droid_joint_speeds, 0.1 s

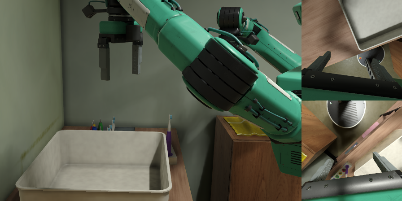R joints 120 16 -77 113 -55 97 -77, 348 23 400, 0 0 -100, 0 100 0, 110. L joints 167 67 -134 97 119 -115 25, 433 489 473, 0 0 -100, 0 -100 0, 110. Torso joints 597. Base. Camera -104 1170 606, 54 -81 -23, -83 -56 2

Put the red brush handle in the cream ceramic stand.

[-0.01, 0.00, -0.01, -0.01, -0.01, 0.00, -0.02, 0.00, -0.01, -0.01, 0.00, -0.02, 0.00, 0.00, -0.01, 0.00, 0.000, 0.196, -0.082, 0.62]
